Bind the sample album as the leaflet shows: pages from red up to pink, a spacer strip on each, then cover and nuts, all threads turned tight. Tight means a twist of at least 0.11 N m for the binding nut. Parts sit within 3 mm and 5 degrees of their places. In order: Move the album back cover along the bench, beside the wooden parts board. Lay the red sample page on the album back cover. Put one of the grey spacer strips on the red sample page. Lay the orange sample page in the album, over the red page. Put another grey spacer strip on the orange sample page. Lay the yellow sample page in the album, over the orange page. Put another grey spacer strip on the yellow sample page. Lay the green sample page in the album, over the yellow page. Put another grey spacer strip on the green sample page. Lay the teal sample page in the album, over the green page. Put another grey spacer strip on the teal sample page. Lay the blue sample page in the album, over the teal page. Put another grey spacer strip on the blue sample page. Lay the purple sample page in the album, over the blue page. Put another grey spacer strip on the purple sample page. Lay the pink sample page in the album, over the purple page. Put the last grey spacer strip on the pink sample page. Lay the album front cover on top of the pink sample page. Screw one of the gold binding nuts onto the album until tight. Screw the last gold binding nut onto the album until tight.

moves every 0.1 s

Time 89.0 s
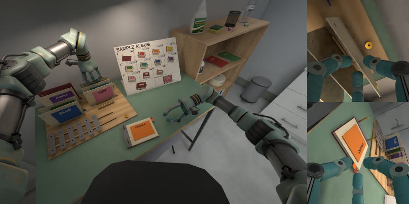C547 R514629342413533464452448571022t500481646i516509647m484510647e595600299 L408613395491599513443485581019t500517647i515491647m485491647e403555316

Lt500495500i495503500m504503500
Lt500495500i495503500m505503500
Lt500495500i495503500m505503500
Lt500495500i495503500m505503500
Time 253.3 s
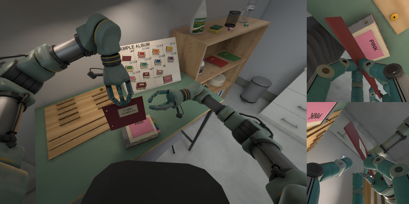C547 R496606341408500461510403476021t500482646i516510647m484509647e585603302 L467591331509597478462523590000t500509647i506496646m494496646e401555316

L499499499
L498499499
hold
hold
hold
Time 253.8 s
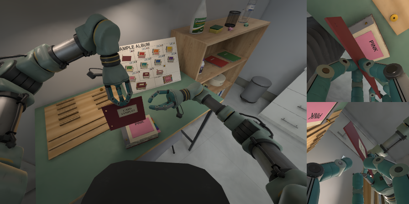C547 R496606341408500461510403476021t500482646i516510647m484509647e585603302 L466591331509597478462523590000t500509647i506496646m494496646e400555316

R500499498
R497498496 Lt500480488i477514482m523515482
R493498494499501499500 Lt500479487i476515481m524515480
R487497492498501499500 Li476515480
R482498490497500499500
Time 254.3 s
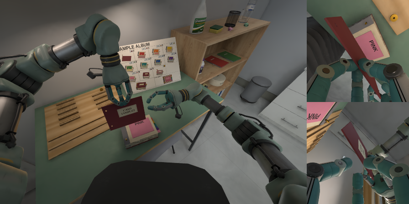C547 R493606339408501462509403477021t500482646i516510647m484509647e585604301 L466591331509597478462523590000t500509647i505496646m495496646e400555315

R479498489
R479499489
R480499490
R482499491
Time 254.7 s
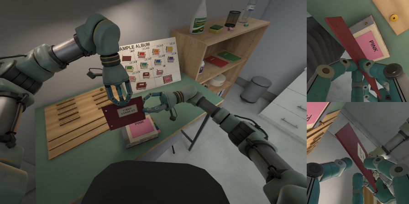C547 R486606336408500461509403479021t500482646i516510647m484509647e582606301 L466591331509597479462523590000t500509647i505496646m495496646e401555316

R486498493e490506500
R490498494t500503501i496497500m504498500
Rt500504501i495497500m505497500
Rt500505500
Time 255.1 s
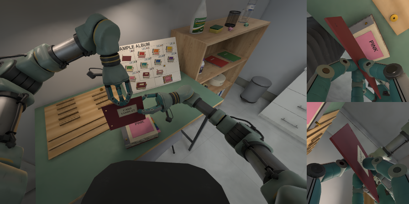C547 R482606334408500461509403479016t500484647i514508647m486508647e580608301 L466591331509597478462523590000t500509647i505496646m495496646e401555316

Rt500506500i495497500m505497500
Rt500506500i495497500m505497500
Rt500505500i495497500m505497500
Rt500506499i499499499m505497499
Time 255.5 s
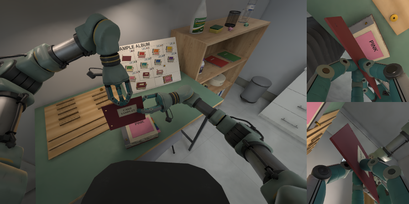C547 R482606334408500461509403479006t500489647i510506648m491505647e580608301 L466591331509597478462523590000t500509647i505496646m495496646e401555316

Rt500503499i497498498m502499499
Rt500509495i487492492m511494493
Rt500516490i477487484m520489485
Rt500521486i472483478m526486479
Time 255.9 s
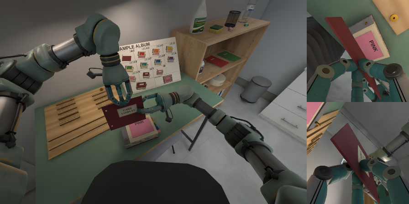C547 R482606334408500461509403479001t500492646i509506647m493503646e580608301 L466591331509597479462523590000t500509647i505496646m495496646e401555316

hold
Rt500519488i473484479m524487481
hold
Lt500484490i482512486m519512486
Lt500494497i493504496m507504496
Lt500501500i501500500m499500500
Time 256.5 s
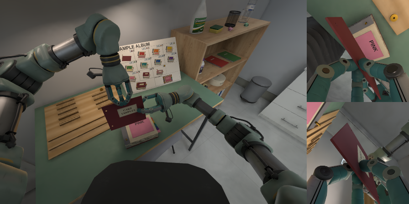C547 R482606334408500461509403479000t500493646i508505647m495503645e580608301 L467591331509597479462523590001t500510647i506495646m494495646e401555316

Lt500502500i502499500m498499500
Lt500503500i503499500m497499500
Lt500503499i503498499m497498499
Lt500507499i506497500m493497500
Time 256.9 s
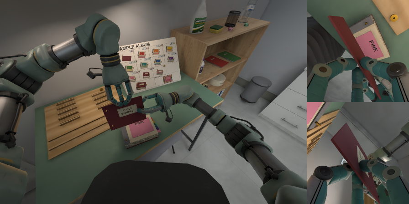C547 R482606334408500461509403479000t500493646i508505647m495503645e580608301 L466591331509597478462523590008t500514647i509494646m491494646e401555316

Li506497500
Lt500503500i505498501
Li503499501
L500498499
L500491501m499500500
